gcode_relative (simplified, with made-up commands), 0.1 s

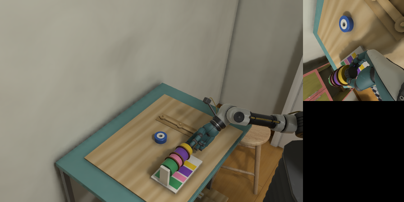R 467 -201 94, 49 87 0, 43 -24 -87, 27, tips 14 26 124, 24 68 126, 6 67 125, -10 41 57, -21 40 52. Base. Camera 501 689 1021, 11 -78 -62, -99 -15 2

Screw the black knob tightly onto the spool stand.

G91 G1 X0.0 Y0.0 Z-0.3 A6.2 B10.7 C0.7 S11.2
M100 (little) -0.3 0.9 -0.7
